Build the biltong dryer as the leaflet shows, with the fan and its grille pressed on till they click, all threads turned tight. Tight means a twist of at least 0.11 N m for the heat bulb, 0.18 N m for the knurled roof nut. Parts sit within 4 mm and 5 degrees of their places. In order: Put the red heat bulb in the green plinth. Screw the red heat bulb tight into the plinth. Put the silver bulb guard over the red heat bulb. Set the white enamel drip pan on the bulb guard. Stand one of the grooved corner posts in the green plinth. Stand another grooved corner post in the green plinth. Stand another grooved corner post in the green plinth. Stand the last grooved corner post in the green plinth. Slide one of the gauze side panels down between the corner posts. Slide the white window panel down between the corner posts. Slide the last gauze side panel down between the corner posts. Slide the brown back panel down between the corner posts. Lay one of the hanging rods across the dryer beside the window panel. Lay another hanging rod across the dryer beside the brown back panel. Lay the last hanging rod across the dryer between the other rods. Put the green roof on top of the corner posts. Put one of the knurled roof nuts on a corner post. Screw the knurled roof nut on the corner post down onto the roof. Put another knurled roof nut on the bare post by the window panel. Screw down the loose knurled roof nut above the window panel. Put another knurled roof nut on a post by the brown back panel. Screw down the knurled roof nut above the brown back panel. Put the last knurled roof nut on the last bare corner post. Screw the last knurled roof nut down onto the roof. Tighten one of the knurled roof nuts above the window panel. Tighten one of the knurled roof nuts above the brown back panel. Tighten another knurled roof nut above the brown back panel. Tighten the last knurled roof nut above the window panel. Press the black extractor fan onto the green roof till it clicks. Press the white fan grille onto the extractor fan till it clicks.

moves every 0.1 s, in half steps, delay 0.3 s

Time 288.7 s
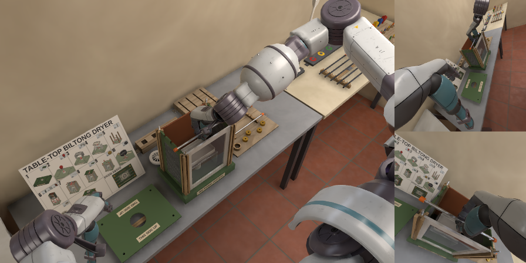C549 R503741456500600501438500579000t521552651i530564654m506562653e612644491 L437703343500600500493500400119t522514652i530370654m506370654e488636221

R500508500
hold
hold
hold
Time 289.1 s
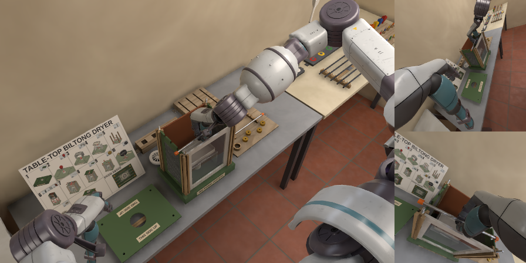C549 R503744456500600501438500579000t521552651i530564654m506562653e612646491 L437703343500600500493500400119t522514652i530370654m506370654e488636221

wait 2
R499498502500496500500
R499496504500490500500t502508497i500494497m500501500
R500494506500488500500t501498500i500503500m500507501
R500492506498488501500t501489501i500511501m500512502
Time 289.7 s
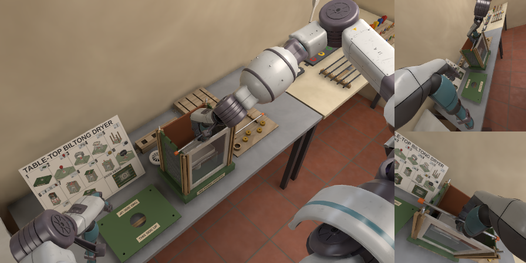C549 R503744456500600501438500579000t521552651i530564654m506562653e612646491 L437703343500600500493500400119t522514652i530370654m506370654e488636221

R501490504t500487502i500512501m500512502
R499490502
R500490500t500495501
R500490500i500501500
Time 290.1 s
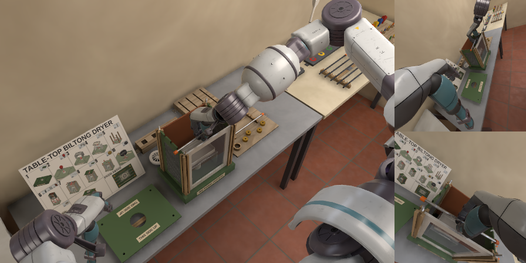C549 R503743457500600500433500574000t521549652i530568654m506569653e614645491 L437703343500600500493500400119t522514652i530370654m506370654e488636221

R500490500i500499500
R500490500t501500500i500499500
hold
hold
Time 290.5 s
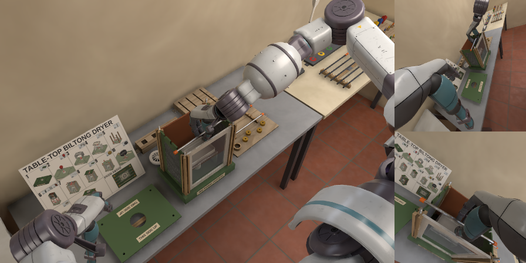C549 R503741458500600500432500573017t521540653i530577655m506576655e616644492 L437703343500600500493500400119t522514652i530370654m506370654e488636221

hold
hold
hold
Rt500503500i500496500m500496500
Rt500505500i500495500m500494500
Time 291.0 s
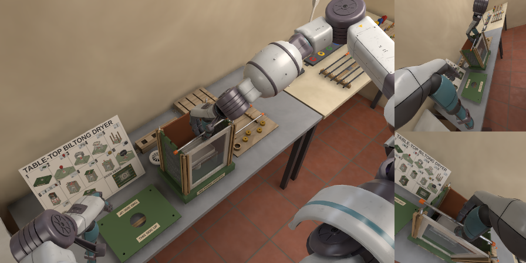C549 R503740458500600500432500573016t522539653i530576655m506576655e616644492 L437703343500600500493500400119t522514652i530370654m506370654e488636221

Ri500494500
Rt500504500i500494500m500494500
Rt500504500i500494500m500494500
Rt500499500i500498500m500497500
Rt500506498i500496498m500498498
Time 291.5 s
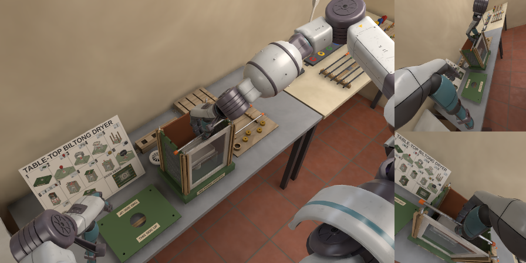C549 R503740458500600500432500573007t522544653i530571655m506571655e616644492 L437703343500600500493500400119t522514652i530370654m506370654e488636221

Rt501513495i499493496m500497497
Rt502518494i499490496m500496497
hold
Rt501512496m501496498
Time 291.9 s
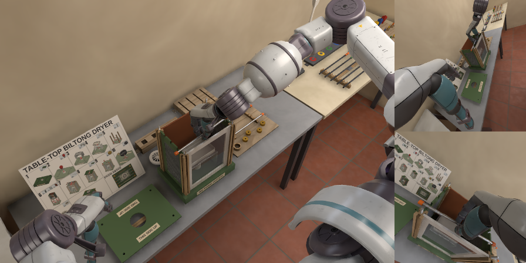C549 R503740458500600500432500573004t522544653i530568655m506568655e616644492 L437703343500600500493500400119t522514652i530370654m506370654e488636221

Rt501509497i500492497
Rm500498500
hold
Rt500493502i500501501m500503502
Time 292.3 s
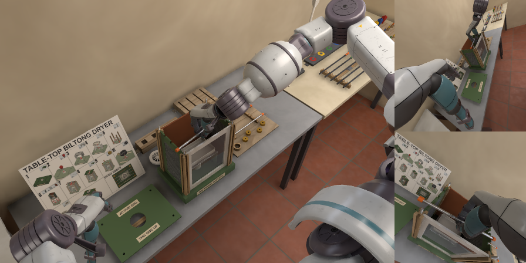C549 R503740458500600500432500573000t522552651i529565654m506564652e616644492 L437703343500600500493500400119t522514652i530370654m506370654e488636221

Rt500493502
R500498500t501501500i500498499m500501500
R500496500t501510497i500493497m500497499
R500494500t502515495i500491496m500495498
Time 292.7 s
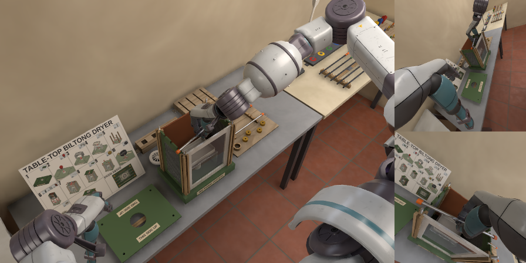C549 R503740458500600500432500573000t521549652i530566654m506565654e616644492 L437703343500600500493500400119t522514652i530370654m506370654e488636221

R499492502
R500492506500502500500e499488498
R502492509500506500500
R501494511500506500500
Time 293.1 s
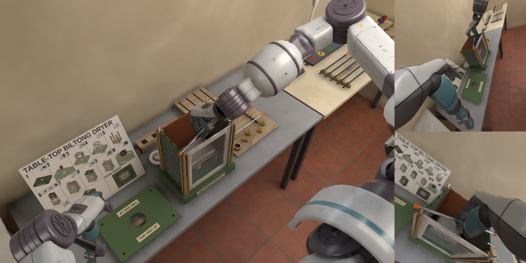C549 R503739458500600500432500573000t522552651i530564654m506563653e616643492 L437703343500600500493500400119t522514652i530370654m506370654e488636221

R502498509501506498500
R500500508
hold
hold
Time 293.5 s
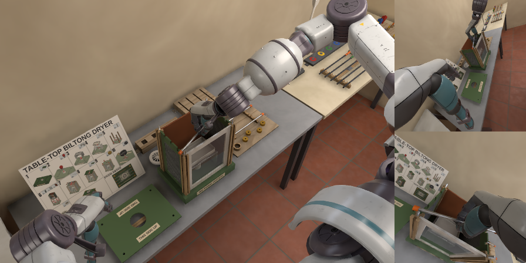C549 R503738459500600500434500575000t522552651i530564654m506563653e616642492 L437703343500600500493500400119t522514652i530370654m506370654e488636221

hold
hold
hold
hold
R500498500
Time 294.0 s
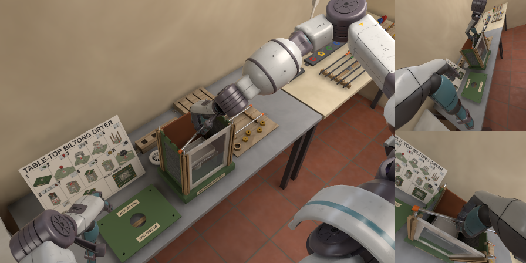C549 R503738460500600500435500576000t522552651i530564654m506563653e616642492 L437703343500600500493500400119t522514652i530370654m506370654e488636221

R496494499
R494496498
R496500499
R498508499
R499510502
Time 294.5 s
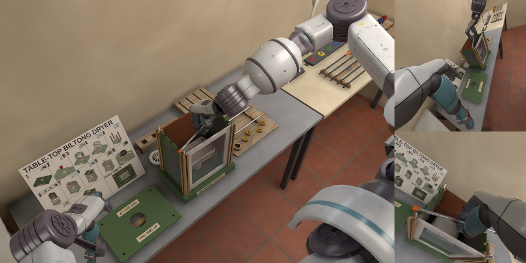C549 R503737460500600500435500576000t522552651i530564654m506563653e616641491 L437703343500600500493500400119t522514652i530370654m506370654e488636221

R500510500
R500510500
R500510500
R500512500
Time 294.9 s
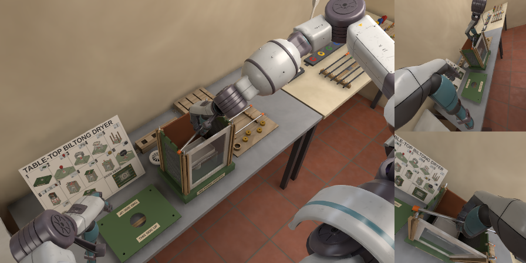C549 R503739460501600500435500576000t522552651i530564654m506563653e615642491 L437703343500600500493500400119t522514652i530370654m506370654e488636221

R500508500
hold
hold
hold
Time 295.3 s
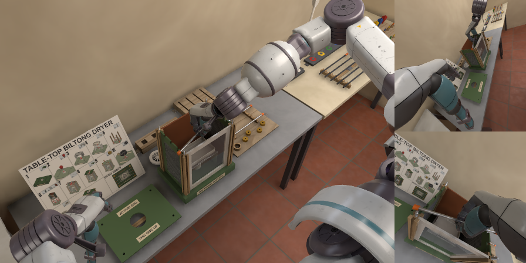C549 R503741460500600500435500576000t522552651i530564654m506563653e615644491 L437703343500600500493500400119t522514652i530370654m506370654e488636221

hold
R500500500500502500500
R500500500498504499500
R500502500498504499500
R502502501496506499500
R502502501493510496500
R502500501491514496500e490496497
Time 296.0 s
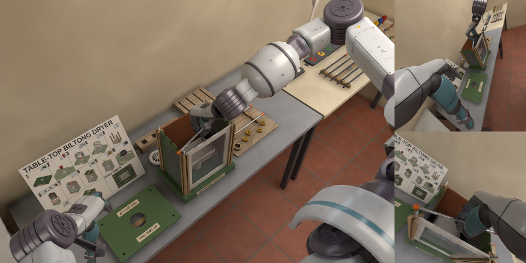C549 R503741460500600499436501577000t521552651i530564654m506563653e615644491 L437703343500600500493500400119t522514652i530370654m506370654e488636221

R500500500491514494500
R502502501489516493500
R502502501489516493500
R504502499491514496500
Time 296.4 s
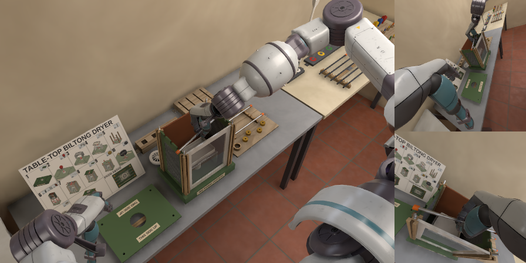C549 R503741460502600495441506581000t521552651i530564654m506563653e614645491 L437703343500600500493500400119t522514652i530370654m506370654e488636221

R502502499493510496500
R500500500495508497500
R500500500497506497500
hold
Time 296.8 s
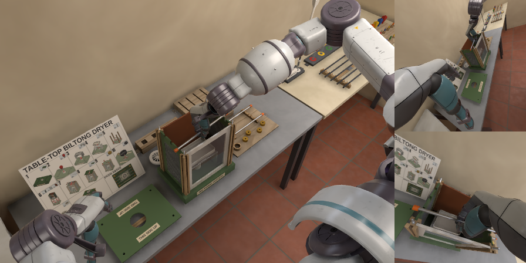C549 R504742459505599487450514586000t521552651i530564654m506563653e613645491 L437703343500600500493500400119t522514652i530370654m506370654e488636221

hold
hold
hold
hold
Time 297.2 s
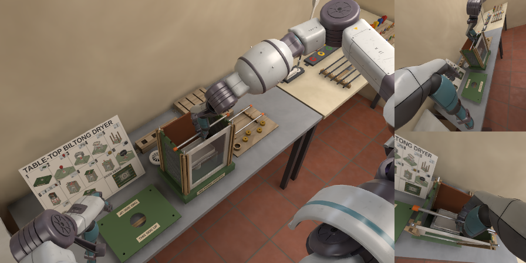C549 R504742459507599484455517588000t521552651i530564654m506563653e612646491 L437703343500600500493500400119t522514652i530370654m506370654e488636221

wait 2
R500502500498502499500
R500504500498504501500
R500508500
R502508501
